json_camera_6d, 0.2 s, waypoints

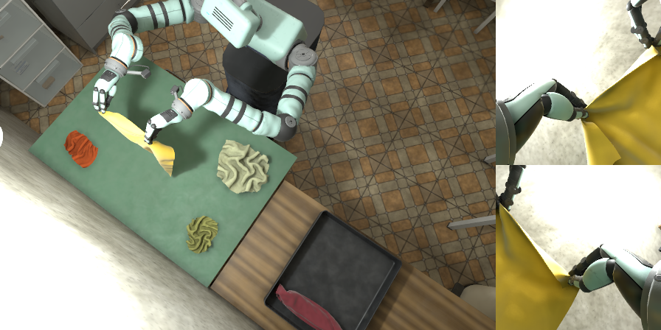R -432 -165 970, -32 84 44, -27 36 -89, 0, tips 12 30 104, 18 40 105, 6 41 104. L -285 -74 946, -54 69 48, 46 -24 86, 0, tips 12 -34 105, 19 -43 106, 4 -40 104. Base. Camera 1245, -1 -25 -97
{"right": {"position": [-0.432, -0.165, 0.970], "rotation": [0.908, 0.405, -0.108, -0.268, 0.363, -0.893], "gripper": 0.000, "thumb": [0.012, 0.030, 0.104], "index": [0.018, 0.040, 0.105], "middle": [0.006, 0.041, 0.104]}, "left": {"position": [-0.285, -0.074, 0.946], "rotation": [-0.709, -0.681, 0.185, 0.455, -0.241, 0.857], "gripper": 0.000, "thumb": [0.012, -0.034, 0.105], "index": [0.019, -0.043, 0.106], "middle": [0.004, -0.040, 0.104]}, "base": [0.000, 0.000, 0.000]}

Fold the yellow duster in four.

{"right": {"position": [-0.447, -0.148, 0.969], "rotation": [0.908, 0.403, -0.116, -0.276, 0.365, -0.889], "gripper": 0.000, "thumb": [0.017, 0.063, 0.086], "index": [0.015, 0.018, 0.092], "middle": [0.004, 0.031, 0.098]}, "left": {"position": [-0.301, -0.056, 0.944], "rotation": [-0.708, -0.683, 0.180, 0.455, -0.248, 0.855], "gripper": 0.000, "thumb": [0.017, -0.071, 0.084], "index": [0.015, -0.018, 0.092], "middle": [0.004, -0.030, 0.098]}, "base": [0.000, 0.000, 0.000]}
